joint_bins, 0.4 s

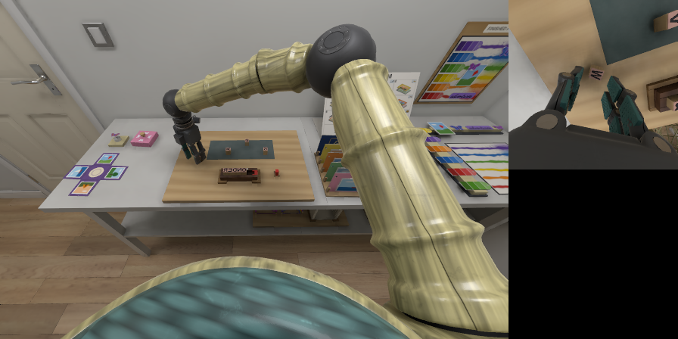R joints 113 -17 64 78 -60 -66 104, 612 399 63, 1 -2 -100, -35 -94 1, 44. Torso joints 554. Camera 127 20 601, 65 17 -74, 25 -97 0

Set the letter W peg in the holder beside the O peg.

125 128 128 128 124 128 129 100 129
